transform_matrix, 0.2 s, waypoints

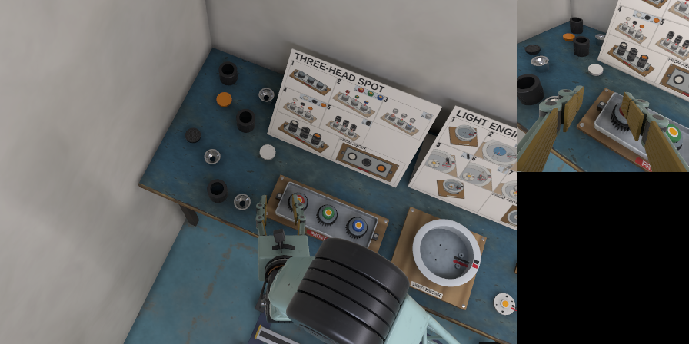R 650 -308 112, 33 -74 -59, -91 -41 1, 70. Base. Camera 571 40 1412, 12 -30 -95, -92 -40 1
matrix: 0.250 -0.912 0.327 0.650 -0.530 -0.411 -0.742 -0.308 0.810 0.012 -0.586 0.112; gripper: 0.070
base: 0.000 0.000 0.000

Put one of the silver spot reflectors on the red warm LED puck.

matrix: 0.332 -0.822 0.463 0.699 -0.481 -0.570 -0.666 -0.299 0.811 -0.001 -0.585 0.105
